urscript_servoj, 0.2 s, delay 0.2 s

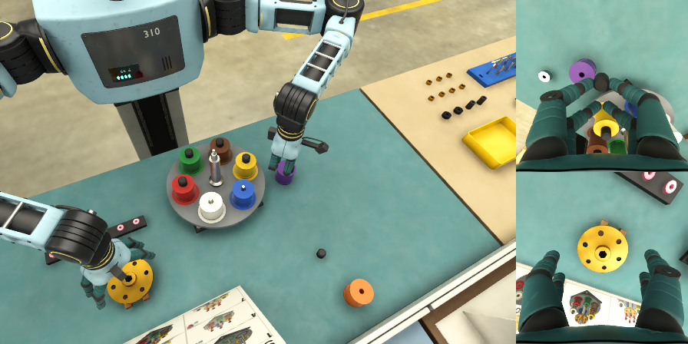R joints 90 47 -99 98 -91 82 116, 491 -200 87, 0 0 -100, -43 90 -1, 112, tips 18 -66 131, 19 66 131, -19 66 131, -19 -66 131. L joints 97 65 -99 122 -91 87 9, 407 244 127, 1 2 -100, 68 -73 -1, 17, tips 19 15 131, 19 -18 131, -19 -8 128, -19 9 128. Torso joints 729. Base. Camera 751 -51 783, -45 29 -84, 44 89 7
servoj([1.5738, 0.8171, -1.7201, 1.7135, -1.5966, 1.4252, 2.0275]) # right
rq_move(0) # right
set_thumb([0.018, -0.066, 0.131]) # right
set_index([0.019, 0.066, 0.131]) # right
set_middle([-0.019, 0.066, 0.131]) # right
set_ring([-0.019, -0.066, 0.131]) # right
servoj([1.6858, 1.1424, -1.7270, 2.1240, -1.5797, 1.5150, 0.1568]) # left
rq_move(216) # left
set_thumb([0.019, 0.015, 0.131]) # left
set_index([0.019, -0.018, 0.131]) # left
set_middle([-0.019, -0.008, 0.128]) # left
set_ring([-0.019, 0.009, 0.128]) # left
set_torso([0.729])
set_base([0.000, 0.000, 0.0000])

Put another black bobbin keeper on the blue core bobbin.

servoj([1.5732, 0.8182, -1.7202, 1.7149, -1.5970, 1.4238, 2.0279]) # right
rq_move(1) # right
servoj([1.6981, 0.7817, -1.6652, 2.0650, -1.5090, 1.5378, 0.4100]) # left
rq_move(249) # left
set_thumb([0.019, 0.010, 0.129]) # left
set_index([0.020, -0.009, 0.128]) # left
set_ring([-0.019, 0.010, 0.129]) # left
set_base([0.000, 0.000, 0.0001])
